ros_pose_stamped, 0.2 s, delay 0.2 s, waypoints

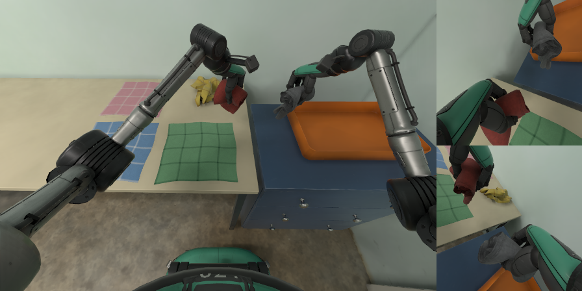R 600 -261 949, -1 0 -100, 87 49 -1, 15, tips 15 32 125, 21 62 126, 4 61 125, -13 57 122, -28 57 109. L 599 -50 950, 0 0 -100, -82 58 0, 13, tips 14 -28 125, 21 -57 126, 4 -56 126, -13 -52 123, -28 -52 109. Base. Head 0 45. Camera 136 0 1285, 61 0 -79, 0 -100 0
right_pose: {position: {x: 0.6002, y: -0.2613, z: 0.9485}, orientation: {x: -0.505, y: -0.863, z: 0.003, w: 0.002}}
right_gripper: {position: 0.0148}
right_thumb: {thumb_x: 0.0149, thumb_y: 0.0318, thumb_z: 0.1247}
right_index: {index_x: 0.0209, index_y: 0.0619, index_z: 0.1255}
right_middle: {middle_x: 0.0038, middle_y: 0.0615, middle_z: 0.1250}
right_ring: {ring_x: -0.0129, ring_y: 0.0573, ring_z: 0.1219}
right_little: {little_x: -0.0279, little_y: 0.0572, little_z: 0.1093}
left_pose: {position: {x: 0.5992, y: -0.0500, z: 0.9502}, orientation: {x: -0.461, y: 0.888, z: 0.002, w: 0.001}}
left_gripper: {position: 0.0135}
left_thumb: {thumb_x: 0.0140, thumb_y: -0.0278, thumb_z: 0.1248}
left_index: {index_x: 0.0208, index_y: -0.0565, index_z: 0.1263}
left_middle: {middle_x: 0.0044, middle_y: -0.0561, middle_z: 0.1256}
left_ring: {ring_x: -0.0126, ring_y: -0.0518, ring_z: 0.1228}
left_little: {little_x: -0.0280, little_y: -0.0516, little_z: 0.1094}
base: {forward: 0.0000, left: 0.0000, turn_left: 0.000}
head: {pan: 0.001, tilt: 0.786}

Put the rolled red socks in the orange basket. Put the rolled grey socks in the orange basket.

right_pose: {position: {x: 0.6009, y: -0.2616, z: 0.9485}, orientation: {x: -0.499, y: -0.866, z: 0.001, w: 0.003}}
right_gripper: {position: 0.0000}
right_thumb: {thumb_x: 0.0166, thumb_y: 0.0436, thumb_z: 0.1215}
right_index: {index_x: 0.0208, index_y: 0.0538, index_z: 0.1232}
right_middle: {middle_x: 0.0043, middle_y: 0.0582, middle_z: 0.1236}
right_ring: {ring_x: -0.0124, ring_y: 0.0558, ring_z: 0.1213}
right_little: {little_x: -0.0278, little_y: 0.0581, little_z: 0.1093}
left_pose: {position: {x: 0.5984, y: -0.0500, z: 0.9502}, orientation: {x: -0.461, y: 0.887, z: 0.002, w: 0.001}}
left_gripper: {position: 0.0000}
left_thumb: {thumb_x: 0.0162, thumb_y: -0.0402, thumb_z: 0.1219}
left_index: {index_x: 0.0203, index_y: -0.0494, index_z: 0.1240}
left_middle: {middle_x: 0.0045, middle_y: -0.0535, middle_z: 0.1236}
left_ring: {ring_x: -0.0121, ring_y: -0.0494, ring_z: 0.1219}
left_little: {little_x: -0.0278, little_y: -0.0515, little_z: 0.1094}
base: {forward: -0.0003, left: -0.0188, turn_left: 0.000}
